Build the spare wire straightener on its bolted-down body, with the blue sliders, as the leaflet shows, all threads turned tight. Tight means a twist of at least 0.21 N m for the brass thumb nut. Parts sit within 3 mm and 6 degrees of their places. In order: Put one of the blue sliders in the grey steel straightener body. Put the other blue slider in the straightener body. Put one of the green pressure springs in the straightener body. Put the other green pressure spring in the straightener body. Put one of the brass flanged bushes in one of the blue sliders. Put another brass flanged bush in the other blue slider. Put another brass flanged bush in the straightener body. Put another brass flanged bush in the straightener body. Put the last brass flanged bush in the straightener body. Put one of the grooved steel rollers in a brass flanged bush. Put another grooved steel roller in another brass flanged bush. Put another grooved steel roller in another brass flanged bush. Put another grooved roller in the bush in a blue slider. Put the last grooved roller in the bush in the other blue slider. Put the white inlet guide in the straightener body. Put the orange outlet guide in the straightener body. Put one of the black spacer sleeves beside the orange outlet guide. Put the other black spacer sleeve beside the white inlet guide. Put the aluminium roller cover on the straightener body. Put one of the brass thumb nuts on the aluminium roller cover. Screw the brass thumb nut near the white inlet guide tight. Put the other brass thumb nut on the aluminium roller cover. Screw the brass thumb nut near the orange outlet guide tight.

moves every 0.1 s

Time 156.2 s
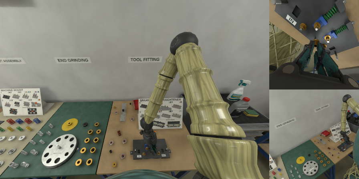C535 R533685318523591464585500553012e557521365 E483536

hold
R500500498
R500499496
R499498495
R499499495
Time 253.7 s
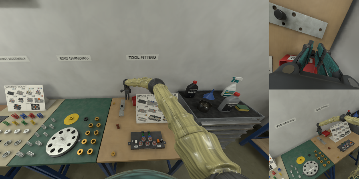C535 R477691471499600500496500600016e538585379 E483536

R497473478
R497483465
R496493454e527465498
R495498445e524469498
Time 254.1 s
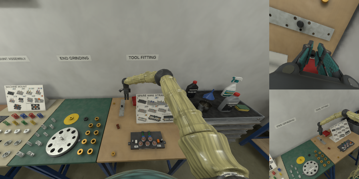C535 R475683457500600501496499600016e549569379 E483536

R494499440e522470496
R494499437e516469495
R495500437e511472495
R494500437e507473494
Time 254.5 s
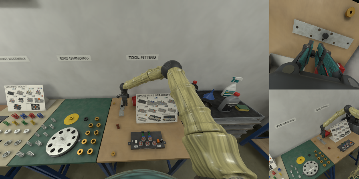C535 R473683430499600501496499600016e556555377 E483536

R494500437e502475494
R496500437e500477494
R498499438e498477494
R502499438e497477493
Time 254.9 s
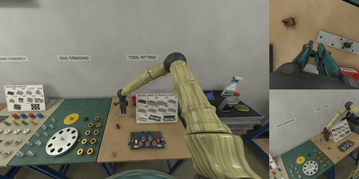C535 R472683406499600501496499600016e556543374 E483536

R506499438e497476492
R512499439e498477492
R516497440e499477492
R520497441e499478491
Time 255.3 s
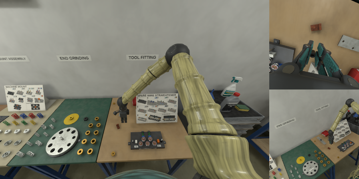C535 R477682376499600500496500600016e555532370 E483536

R522497442e498480491
R522497445e498483492
R521497449e498487494
R518498456e499492496
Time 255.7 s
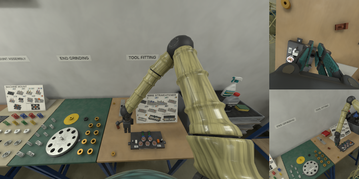C535 R487680352499600500496500600016e554524367 E483536

R515499464e500496498
R511500474
R507501482
R504503489
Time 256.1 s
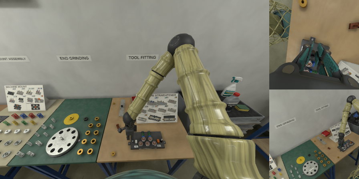C535 R492680340499600500496500600016e554523366 E483536

R502505494
R500505498
R499504500
R500502501
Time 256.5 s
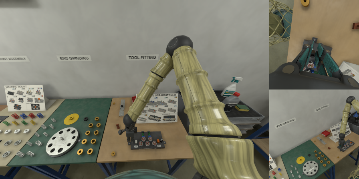C535 R492682338499600499496501600016e554525367 E483536

R500501500
hold
hold
R500500500
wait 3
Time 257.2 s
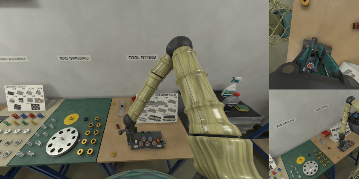C535 R492683338499600500496500600016e554525367 E483536

R500500499501500500500
R500501498
R500502498
R500504499
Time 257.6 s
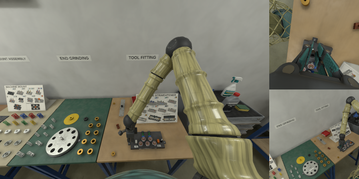C535 R492684338499600500496500600016e553526367 E483536

R500505500
R500506500
R499506500
R499505500
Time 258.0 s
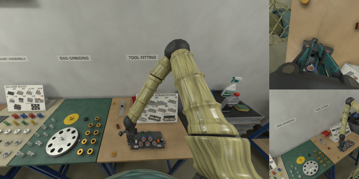C535 R492686338499600500496500600016e552528369 E483536

R500505500e502507503
R500505500
R500505500
R500505500
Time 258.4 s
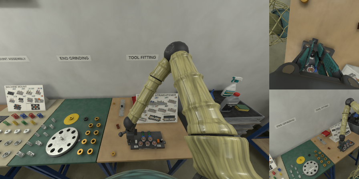C535 R492688338499600500496500600016e553531370 E483536

R500506500
R499506500
R500505500
R500505500
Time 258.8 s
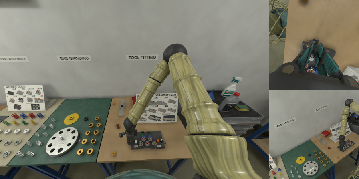C535 R492691338499600500496500600016e552533371 E483536

R500505500
R500505500
R500505500
R500506500
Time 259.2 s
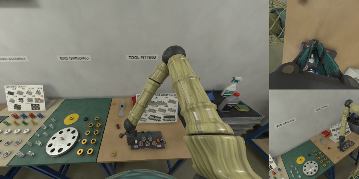C535 R492693338499600500496500600016e552536372 E483536

R500505500
R499505500
hold
hold
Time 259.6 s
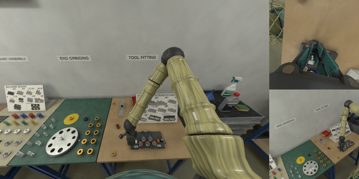C535 R492695338500600500496500600016e551538372 E483536

R500500500
hold
hold
hold
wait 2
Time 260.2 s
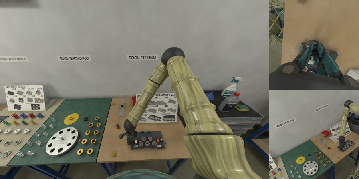C535 R492695338499600500496500600016e551538372 E483536

R500500500500500500510
R500500500500500500506
hold
hold
